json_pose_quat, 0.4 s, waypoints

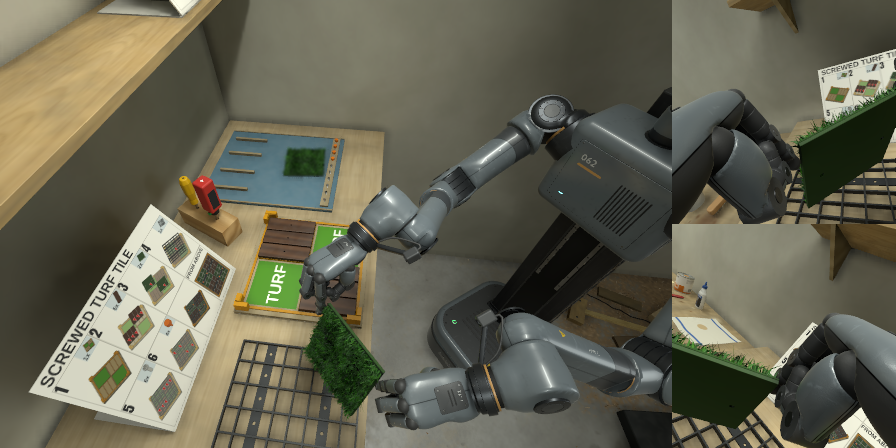R 812 -84 1143, 43 22 -88, 90 -8 42, 0, tips 23 44 81, 24 49 124, 6 44 75, -13 40 67. L 787 95 1139, 36 -41 -84, -90 7 -43, 0, tips 23 -44 80, 24 -49 124, 6 -44 75, -13 -40 67. Base. Camera 923 180 1726, -31 -56 -77, -88 48 0
{"right": {"position": [0.812, -0.084, 1.143], "rotation": [0.073, 0.694, 0.675, 0.239], "gripper": 0.000, "thumb": [0.023, 0.044, 0.081], "index": [0.024, 0.049, 0.124], "middle": [0.006, 0.044, 0.075], "ring": [-0.013, 0.040, 0.067]}, "left": {"position": [0.787, 0.095, 1.139], "rotation": [0.005, -0.618, 0.732, -0.287], "gripper": 0.000, "thumb": [0.023, -0.044, 0.080], "index": [0.024, -0.049, 0.124], "middle": [0.006, -0.044, 0.075], "ring": [-0.013, -0.040, 0.067]}, "base": [0.000, 0.000, 0.000]}

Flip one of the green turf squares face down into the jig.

{"right": {"position": [0.811, -0.080, 1.144], "rotation": [0.073, 0.692, 0.677, 0.240], "index": [0.024, 0.052, 0.125]}, "left": {"position": [0.786, 0.092, 1.140], "rotation": [0.003, -0.616, 0.733, -0.289], "thumb": [0.023, -0.045, 0.080], "index": [0.025, -0.055, 0.125]}, "base": [0.011, 0.000, -0.028]}
